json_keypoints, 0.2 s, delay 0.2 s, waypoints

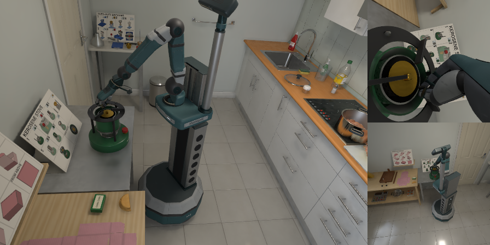R 459 -126 241, 4 -34 -94, 99 13 -1, 0, tips 16 39 124, 20 55 125, 4 54 125. Base. Camera 834 1046 1070, -51 -61 -61, -81 58 10
{"arm": {"points": [454.4, -85.3, 354.4, 448.9, -126.9, 241.5, 469.0, -124.3, 241.4], "thumb": [16.5, 38.9, 123.8], "index": [20.0, 54.6, 125.0], "middle": [4.1, 53.6, 125.0]}, "base": [0.0, 0.0, 0.000]}

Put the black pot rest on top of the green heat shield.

{"arm": {"points": [454.6, -85.5, 354.8, 436.3, -129.2, 242.3, 481.7, -123.2, 241.8], "thumb": [16.0, 20.3, 124.1], "index": [20.3, 73.3, 125.1], "middle": [4.1, 70.5, 125.3]}}
